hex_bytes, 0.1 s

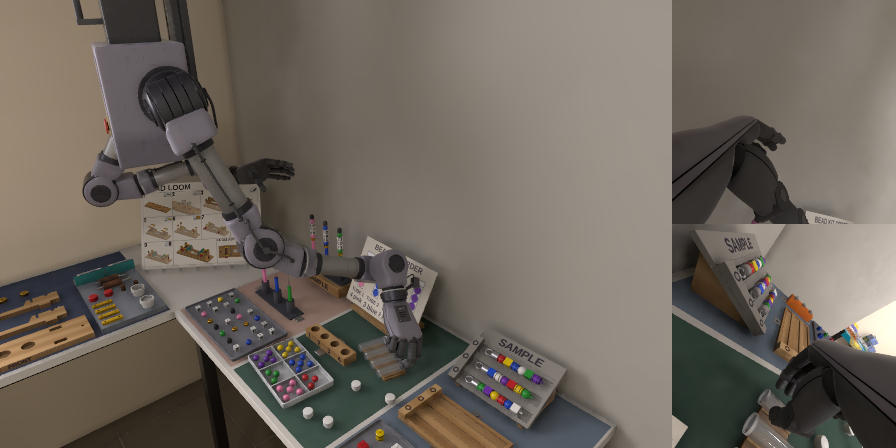R 134 758 905, -17 98 -5, 41 2 -91, 22, tips 15 28 124, 22 66 125, 5 66 125, -11 40 66, -27 37 60. L -196 456 1387, 75 22 -62, -65 37 -66, 96, tips 15 12 123, 26 -105 124, 5 -106 125, -16 -106 121, -40 -102 103. Base. Camera 1560, -1 41 91, 100 3 0

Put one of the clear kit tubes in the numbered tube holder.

80480381F800800800C45800800800800800800800800800800800800800800800800800800800800800000800800800800800800800800800800800800800800800800800800
